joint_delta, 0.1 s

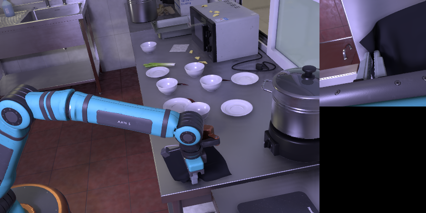R joints -27 30 74 3 77 -21, 841 407 18, -3 3 -100, -74 67 5, 8. Camera 1291 -222 800, -56 64 -52, 79 59 -13

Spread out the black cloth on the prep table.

R479487512421477540499
